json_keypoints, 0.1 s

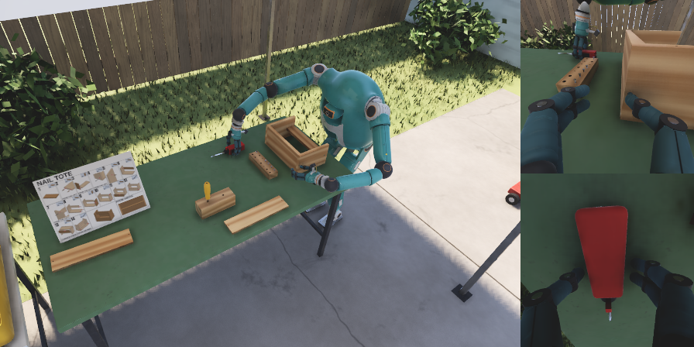R 707 -219 24, 19 -1 -98, 2 100 -1, 66, tips 0 -42 146, 12 41 146, -12 41 147. L 521 170 74, 11 -96 -25, -99 -10 -4, 50, tips 0 34 145, 12 -33 146, -12 -33 146. Base. Camera 1548 1187 1359, -44 -58 -68, -82 56 5
{"right": {"points": [683.9, -217.8, 141.6, 706.0, -262.2, 24.2, 707.8, -176.6, 23.4], "thumb": [0.0, -41.9, 145.6], "index": [11.5, 41.0, 146.4], "middle": [-11.5, 40.5, 146.8]}, "left": {"points": [508.2, 284.9, 104.3, 486.6, 165.9, 72.9, 556.2, 173.1, 75.6], "thumb": [0.0, 34.5, 145.3], "index": [11.5, -32.7, 146.4], "middle": [-11.5, -32.7, 146.1]}, "base": [0.0, 0.0, 0.000]}

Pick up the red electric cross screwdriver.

{"right": {"points": [684.0, -217.7, 141.9, 706.2, -253.1, 24.4, 707.7, -185.3, 23.8], "thumb": [0.0, -29.9, 145.6], "index": [11.5, 29.0, 146.4], "middle": [-11.5, 28.5, 146.8]}, "left": {"points": [508.2, 284.9, 104.1, 486.3, 165.9, 72.8, 556.5, 173.2, 75.4], "thumb": [0.0, 34.7, 145.0], "index": [11.5, -33.6, 146.4], "middle": [-11.5, -33.0, 146.1]}, "base": [-0.1, -0.1, 0.000]}
